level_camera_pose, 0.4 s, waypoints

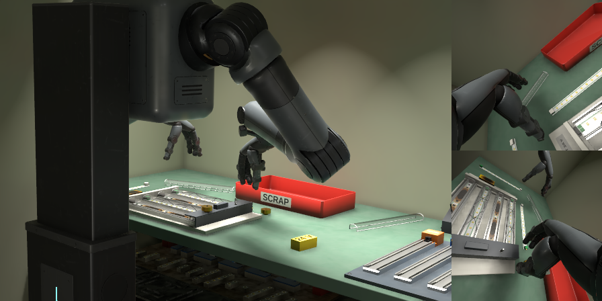R 75 370 1734, 0 100 0, -37 0 93, 44, tips 17 17 123, 26 77 124, 6 77 124, -13 40 67. L -124 345 1995, 1 100 0, -72 1 -69, 96, tips 17 13 122, 29 -106 123, 6 -107 125, -18 -107 121. Base. Camera 1331, 0 16 99, 100 -2 0
R519593684500600500463500593044t500500500i500500500m500500500r500500500 L469586749501600500428501431096t500500500i500500500m500500500r500500500 B500500500

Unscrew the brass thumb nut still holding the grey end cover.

R490591658500600500492500600045t500499500i500501501
